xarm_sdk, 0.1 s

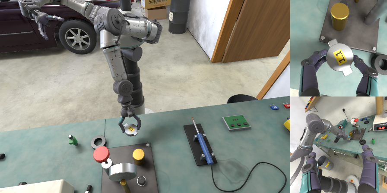R 321 -87 368, 2 96 -29, 89 -14 -42, 83, tips 0 -50 96, 8 49 97, -8 49 97. L 370 337 79, 32 42 -85, 79 -61 0, 47, tips 0 32 96, 8 -27 97, -8 -26 97. Camera 589 603 625, -52 -44 -73, -61 79 -4
right.set_servo_cartesian([321.4, -86.8, 367.9, -124.0, -59.2, 29.0])
right.set_gripper_position(850)
right.move_thumb(0.0, -49.8, 96.1)
right.move_index(7.6, 49.0, 96.9)
right.move_middle(-7.6, 49.0, 96.9)
left.set_servo_cartesian([370.1, 337.4, 79.4, 179.8, -31.8, 52.6])
left.set_gripper_position(476)
left.move_thumb(0.0, 31.6, 96.0)
left.move_index(7.6, -26.5, 97.0)
left.move_middle(-7.6, -26.2, 96.7)

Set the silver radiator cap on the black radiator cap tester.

right.set_servo_cartesian([321.3, -86.8, 367.9, -124.1, -59.2, 29.0])
left.set_servo_cartesian([380.6, 349.9, 87.5, 179.8, -31.8, 61.1])
left.set_gripper_position(325)
left.move_thumb(0.0, 18.9, 94.8)
left.move_index(7.6, -16.3, 95.9)
left.move_middle(-7.6, -15.6, 95.3)
